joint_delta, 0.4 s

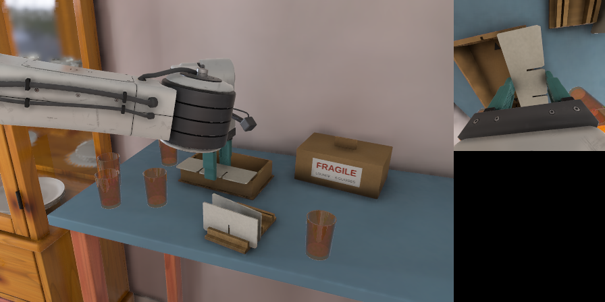R joints 57 78 -94 95 78 -87 -49, 880 -154 57, 0 0 -100, -100 3 0, 63. Torso joints 408. Base. Camera 136 -533 461, 83 40 -39, 43 -90 0

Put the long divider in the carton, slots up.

R499498499498499501499519 B500500500
